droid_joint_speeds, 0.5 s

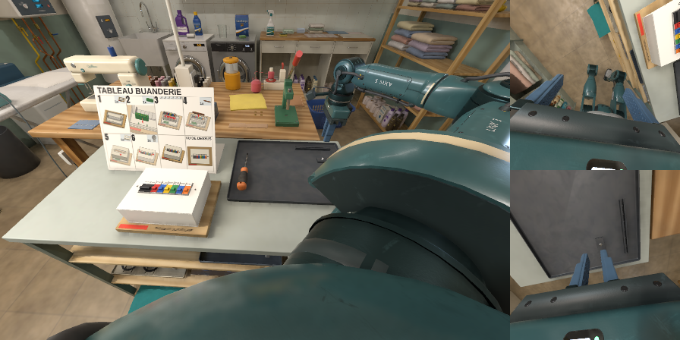R joints 75 104 -77 90 -85 87 -54, 290 -618 132, 1 1 -100, 66 -75 0, 22. L joints 119 45 -83 115 -59 105 -105, 341 161 326, 0 0 -100, 0 -100 0, 110. Torso joints 358. Base. Head -45 44. Camera 87 -58 490, 51 -51 -70, -71 -71 0

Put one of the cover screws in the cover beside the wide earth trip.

[-0.13, -0.03, -0.23, -0.17, 0.07, -0.35, -0.16, 0.80, 0.00, 0.00, 0.00, 0.00, 0.00, 0.00, 0.00, 0.00, 0.000, 0.000, 0.000, 0.000, 0.00, 0.00]
